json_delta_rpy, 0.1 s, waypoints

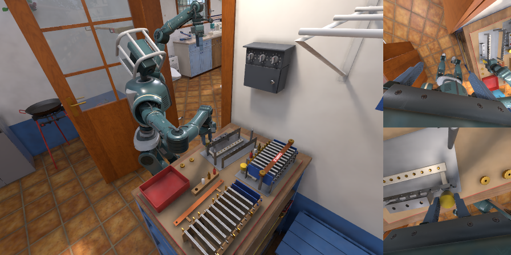R 340 -264 994, -1 -1 -100, -89 -45 1, 34. L 396 131 1448, 0 0 -100, 0 -100 0, 110. Base. Camera 193 -1086 1683, 7 82 -57, 99 -14 -9

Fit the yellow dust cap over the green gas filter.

{"right": {"position": {"x": 0.6, "y": -0.4, "z": -14.5}, "grip": 0.00}, "left": {"position": {"x": 0.1, "y": -0.1, "z": 0.0}}, "base": {"forward": -0.6, "left": 0.0, "turn_left": 0.0}}
